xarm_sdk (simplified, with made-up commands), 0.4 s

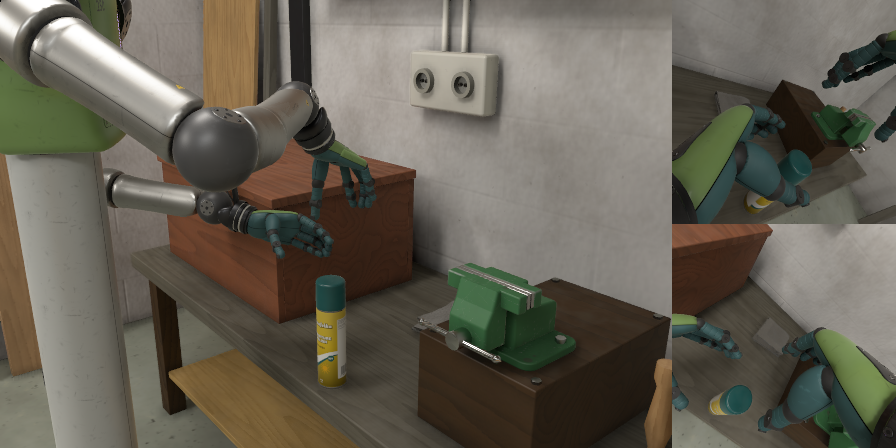R 484 -14 355, 0 0 -100, 76 65 0, 92, tips 15 -8 124, 21 97 127, 4 101 125, -12 102 122, -27 98 106. L 425 38 260, 41 -84 -34, -90 -44 0, 90, tips 15 6 124, 21 -99 125, 4 -99 125, -12 -100 122, -28 -100 105. Camera 381 -1148 693, 8 95 -31, 100 -9 -1
right.set_servo_cartesian([483.6, -13.9, 354.9, -180.0, 0.1, 130.3])
right.set_gripper_position(813)
right.move_thumb(14.8, -7.6, 124.1)
right.move_index(20.7, 97.0, 126.8)
right.move_middle(4.0, 101.3, 125.3)
right.move_ring(-12.5, 101.9, 121.7)
right.move_little(-27.3, 97.9, 105.6)
left.set_servo_cartesian([424.8, 38.2, 260.0, -179.3, -69.8, -64.6])
left.set_gripper_position(797)
left.move_thumb(15.1, 6.0, 124.2)
left.move_index(21.0, -98.8, 125.1)
left.move_middle(4.1, -99.3, 125.3)
left.move_ring(-12.5, -99.9, 121.6)
left.move_little(-28.2, -100.0, 104.6)

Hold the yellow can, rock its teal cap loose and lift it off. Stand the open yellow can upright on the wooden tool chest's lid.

right.set_servo_cartesian([463.9, -15.9, 315.2, -180.1, 0.1, 132.3])
right.set_gripper_position(816)
right.move_thumb(15.1, -7.2, 124.4)
right.move_index(20.9, 101.8, 125.8)
right.move_middle(4.0, 101.6, 124.8)
right.move_ring(-12.5, 101.4, 121.7)
right.move_little(-28.2, 101.0, 103.6)
left.set_servo_cartesian([421.2, 44.2, 162.7, -180.2, -70.8, -62.8])
left.move_thumb(15.2, 6.0, 124.2)
left.move_index(21.0, -98.8, 124.9)
left.move_middle(4.0, -99.2, 125.3)
left.move_ring(-12.5, -99.7, 121.6)
